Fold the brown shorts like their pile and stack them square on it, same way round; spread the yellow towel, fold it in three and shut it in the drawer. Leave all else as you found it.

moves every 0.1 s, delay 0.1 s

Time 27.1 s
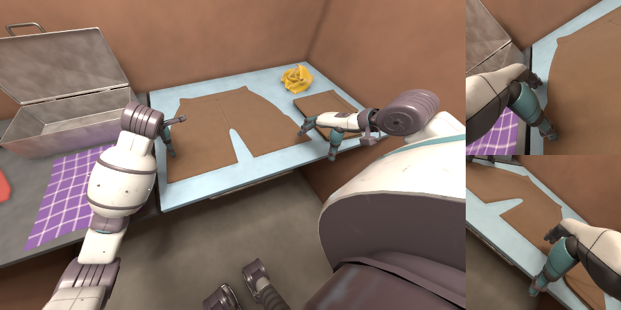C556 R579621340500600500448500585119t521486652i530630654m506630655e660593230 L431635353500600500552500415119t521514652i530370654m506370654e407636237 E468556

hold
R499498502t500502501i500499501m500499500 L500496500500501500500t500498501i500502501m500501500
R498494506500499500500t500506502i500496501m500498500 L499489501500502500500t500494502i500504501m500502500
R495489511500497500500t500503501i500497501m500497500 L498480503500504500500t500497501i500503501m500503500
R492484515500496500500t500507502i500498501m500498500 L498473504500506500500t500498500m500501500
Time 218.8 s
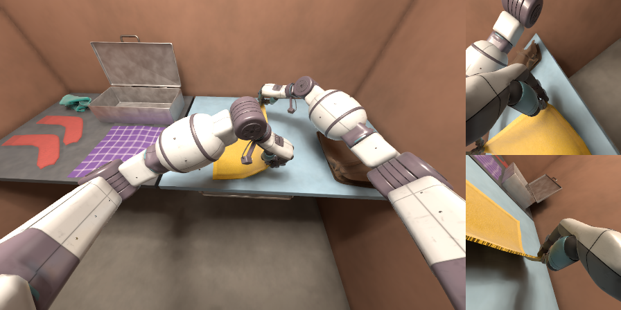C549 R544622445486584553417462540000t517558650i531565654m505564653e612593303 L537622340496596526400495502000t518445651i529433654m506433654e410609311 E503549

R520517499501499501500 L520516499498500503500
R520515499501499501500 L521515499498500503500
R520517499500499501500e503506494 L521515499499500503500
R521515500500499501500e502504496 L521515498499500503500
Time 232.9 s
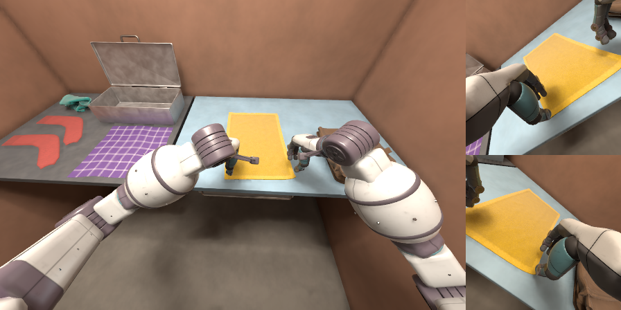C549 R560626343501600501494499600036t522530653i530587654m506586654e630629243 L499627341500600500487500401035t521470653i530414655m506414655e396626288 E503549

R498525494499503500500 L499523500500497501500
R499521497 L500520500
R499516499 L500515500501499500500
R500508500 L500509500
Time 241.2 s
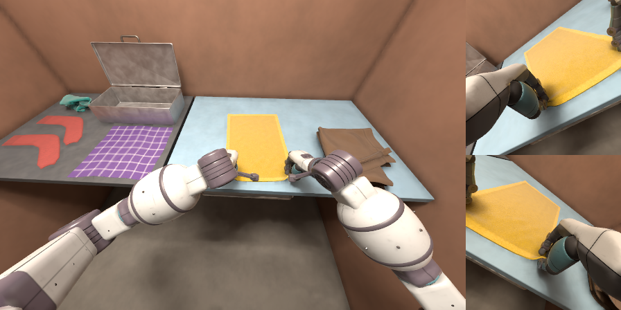C549 R560640339500600507500493600010t521544653i530574655m506575655e628634230 L498640340501600506493506400000t521445648i530433652m506432651e393631280 E503549

Rt500498501i500499500m500499500
Rt501505499i499495499m500497499 Lt501503502i500502500m500499501
Rt501512496i499492497m500496498 Lt501504502i500501500
Rt502516495i499490497m500495498 Lt501505502
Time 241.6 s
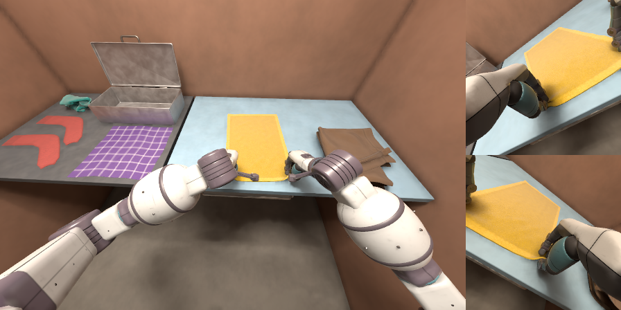C549 R560640339500600506500494600007t522545653i530572654m506573654e628634230 L498640340501600506493506400000t521447650i529433654m506431653e393631281 E503549

Rt502519493i500488496m500494498 L500503501t501501501i500502500m500500501
R501502501t503524490i500484494m501493497 Lt501499500i500504499
R501503501
Rt502521491i499486494 Lt501500500i500503499m500501500
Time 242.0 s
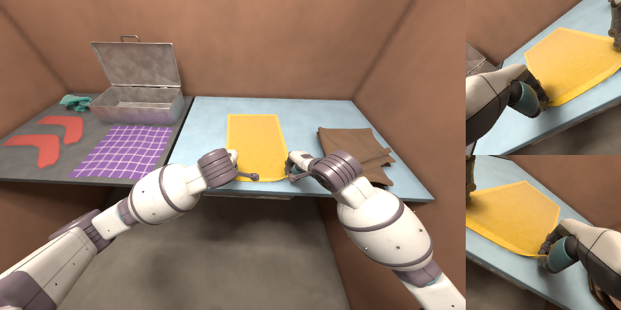C549 R560640339500600507500493600000t523550651i530569654m506568652e628634230 L498640340501600506493506400000t521447651i530433654m506432653e393631281 E503549

Rt501518493i499487495m500497499 Lt501502501i500502500m500500501
Rt501516494i499489496 L500503500t501503502i500501500m500499501
Rt503526489i499482493m500494498 Lt502494498i500507497m500502499
Rt504531485i499478490m500492497 Lt503481492i499515493m500507497
Rt504532485 Lt505469485i499524489m501511495
R500504500t505532484i501477490m501492496 Li499523489
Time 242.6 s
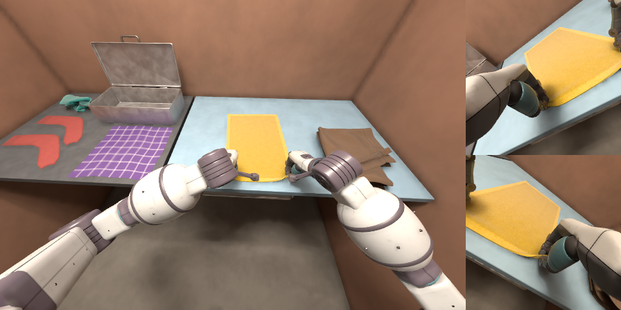C549 R560640339500600507500493600000t521551651i528569654m506567652e629634230 L499640340501600506493506400000t521446651i530435654m506434653e393631281 E503549

R501503500
Rt506532484 Lt506471485i499524488m500509495
hold
Rm500493497 L500504501
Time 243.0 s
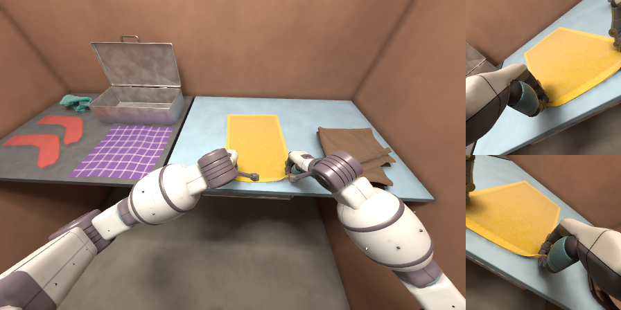C549 R560640339500600507500493600000t523551651i530569654m507565651e629634230 L498640340501600506493506400000t520444650i531435654m506437652e393631281 E503549

Lm500508496
hold
Rt503533484
Ri499476489
Rm500493497
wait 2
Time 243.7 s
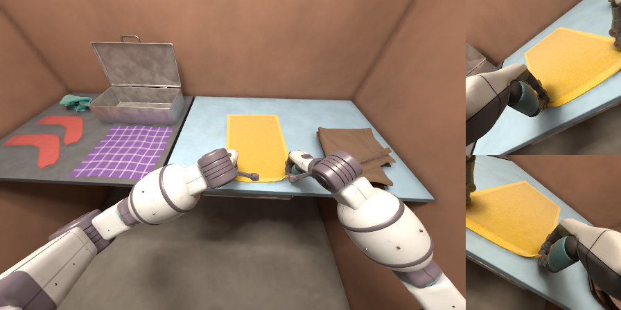C549 R560640339500600507500493600000t522552651i528569654m506565651e629634230 L499640340501600506493506400000t520444650i531436654m505438651e393631281 E503549

R501502501 L500502501
R501500502499500500500 L500500501
R500497503 L500497502
R500493503 L500494503
R500490503499500500500 L500491503
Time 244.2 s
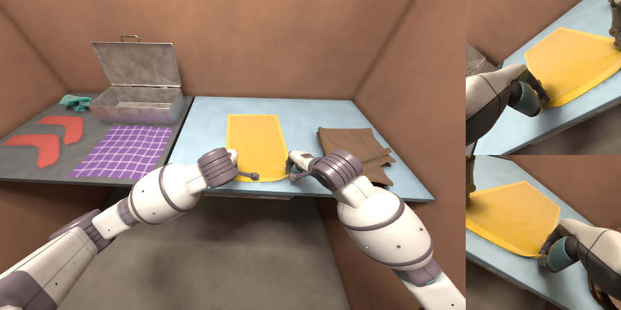C549 R560640339500600506500494600000t522552651i528570654m506564651e628634231 L498639340501600506493506400000t520444650i531436654m505438651e393630281 E503549

R500488503 L500489503m501507497
R500488503 L500488503
R500489503499500500500 L501489503499500500500
R500489503 L501490503
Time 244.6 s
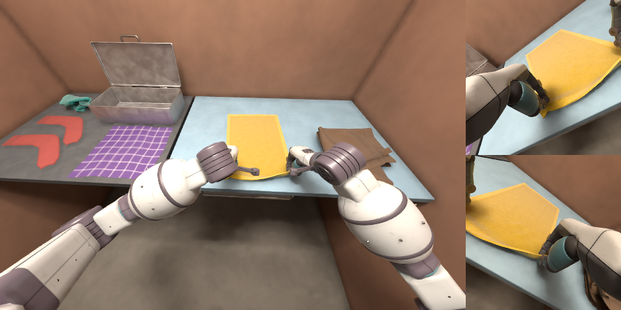C549 R560635341500600505500495600000t522552651i528570654m506564651e628633234 L498635342501600506493506400000t520444650i531436654m506439652e394629283 E503549

R500491503 L500492503t506471485
R500493502 L499494502
R500495501 L500496501
Lm501507496
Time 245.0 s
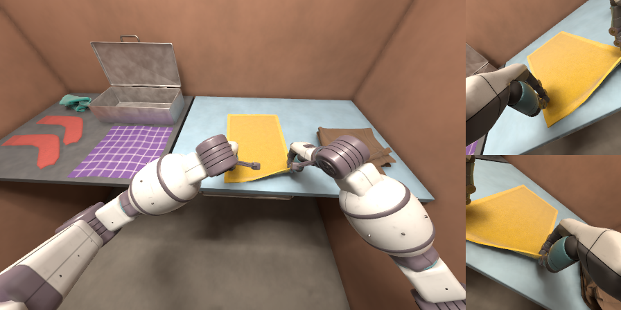C549 R560631342500600505500495600000t522552651i528570654m506564651e628632239 L498631343501600505493505400000t520443650i531435654m506439652e396628285 E503549

hold
R500500500 L500500500
Lt504477489i498519491m500504497
L500501500t502492496i499509496m500499500
L501502499t501510502i501495501m499491503
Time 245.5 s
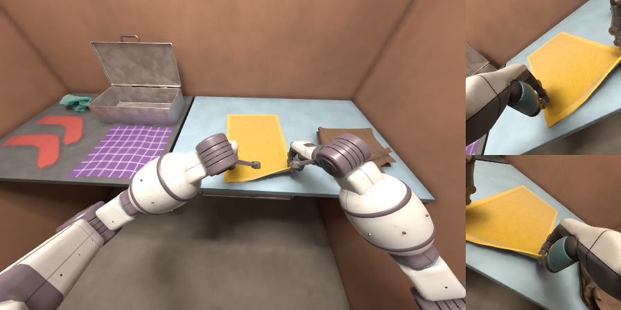C549 R560630342500600505500495600000t522552651i528570654m506564651e628632239 L499631343501600505493505400000t520444650i529435654m506438652e396628286 E503549

L501502499t502511502i504494501m499493503
L501502499t500513502i501492501m499491502
L501502499500499500500t500507502i500496501m500496501
Lt500506501i500496500m501494500
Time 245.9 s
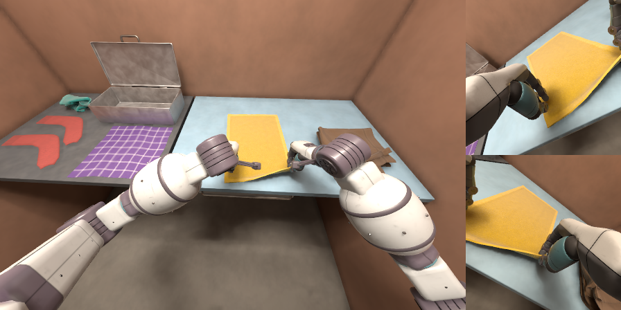C549 R560630342500600505500495600000t522552651i528570654m506564651e628632239 L499631342501600505493505400004t520454652i530428655m505430655e396629285 E503549

L501501500t501503501i500499500m501497500
L501502500499500500500t501505500i500496500m500495500
Lt501501500i500499500m500499500
L500501499t500503500i500496500m500496500
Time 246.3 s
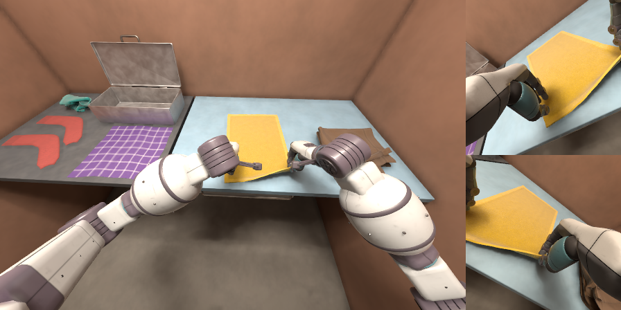C549 R560631342500600505500495600000t522552651i528570654m506564651e628633239 L499632342501600504494504400014t521460653i531425655m505425655e397629285 E503549

L500501499t500501501i500499500m500499500
L501502499500499500500t500504501i499496500m500496500
L501502499t501500500i499500499m500500499
L501502499t501503500i499497500m500497500
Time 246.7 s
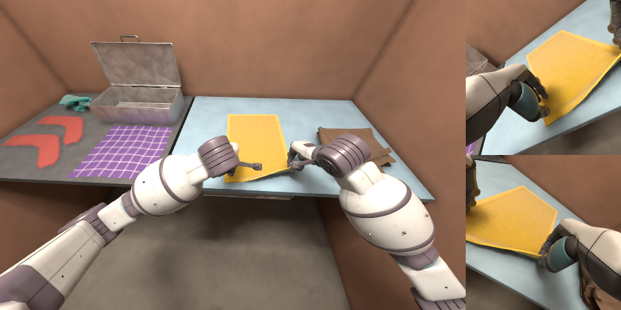C549 R560631342500600505500495600000t522552651i528570654m506564651e628633239 L499633342501600504494504400020t521462653i530422655m505422655e397630285 E503549

Lt500499500i500501500m501501500
L501501499t500503500i500497500m500497500
L501502499t500506500i500494500m500494500
L501504499t500510500i500490500m500490500
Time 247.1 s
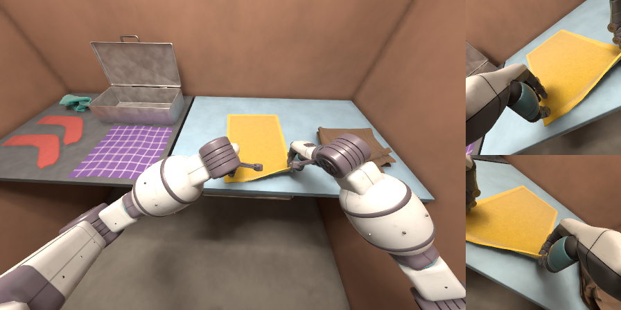C549 R560631342500600505500495600000t522552651i528570654m506564651e628633239 L500633342501600504495504400023t521464653i530421655m506421654e398630285 E503549

L500506500499500500500t500511500i500489500m500489500
L500508500
L500508500
L500508500i500499500m500499500
